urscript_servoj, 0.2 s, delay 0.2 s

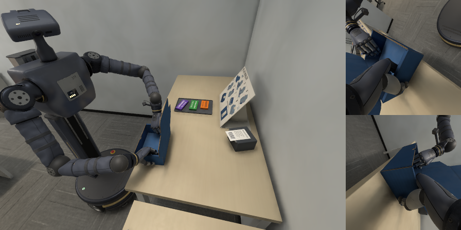R joints 23 15 -16 84 66 -73 -104, 578 -92 25, 53 24 -81, -27 96 11, 4, tips 15 36 123, 20 55 123, 4 55 125, -12 56 122, -28 57 109. L joints 59 41 -79 96 72 -56 -51, 529 135 24, 32 21 -93, 9 96 25, 4, tips 15 -36 124, 21 -58 124, 6 -53 125, -12 -50 120, -27 -56 110. Torso joints 663. Base. Camera 879 -510 721, -29 73 -62, 94 33 -6
servoj([0.4101, 0.2596, -0.2745, 1.4681, 1.1511, -1.2688, -1.8150]) # right
rq_move(244) # right
set_thumb([0.015, 0.036, 0.123]) # right
set_index([0.020, 0.055, 0.123]) # right
set_middle([0.004, 0.055, 0.125]) # right
set_ring([-0.012, 0.056, 0.122]) # right
set_little([-0.028, 0.057, 0.109]) # right
servoj([1.0251, 0.7230, -1.3706, 1.6748, 1.2524, -0.9780, -0.8962]) # left
rq_move(243) # left
set_thumb([0.015, -0.036, 0.124]) # left
set_index([0.021, -0.058, 0.124]) # left
set_middle([0.006, -0.053, 0.125]) # left
set_ring([-0.012, -0.050, 0.120]) # left
set_little([-0.027, -0.056, 0.110]) # left
set_torso([0.663])
set_base([0.000, 0.000, 0.0000])

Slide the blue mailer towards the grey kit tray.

servoj([0.3708, 0.2787, -0.2078, 1.5010, 1.1196, -1.2372, -1.7677]) # right
rq_move(254) # right
set_thumb([0.018, 0.065, 0.110]) # right
set_index([0.020, 0.044, 0.119]) # right
set_middle([0.004, 0.044, 0.120]) # right
set_ring([-0.012, 0.050, 0.119]) # right
set_little([-0.027, 0.053, 0.109]) # right
servoj([1.0658, 0.5906, -1.3666, 1.4957, 1.3458, -1.0134, -1.0908]) # left
rq_move(255) # left
set_thumb([0.008, -0.064, 0.111]) # left
set_index([0.021, -0.046, 0.119]) # left
set_middle([0.005, -0.043, 0.120]) # left
set_base([0.000, 0.000, -0.0004])
